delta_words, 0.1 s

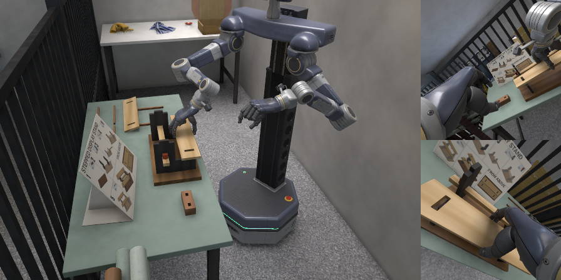R -113 794 1268, -2 100 2, -97 -1 -23, 74, tips 15 3 125, 24 93 126, 7 93 125, -10 43 56, -22 41 51. L 142 646 1106, -53 84 -13, 82 54 20, 25, tips 15 -19 124, 15 -75 125, 7 -44 74, -10 -40 66, -21 -39 59. Base. Camera 916, 0 55 84, 100 0 0

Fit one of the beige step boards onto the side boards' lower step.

R up 1 tipaway 0 close 15t502526498i499488501m500484499r500500500l501499500 L right 0 tipaway 0t500500500i500500500m500500500l499500500 B500500500
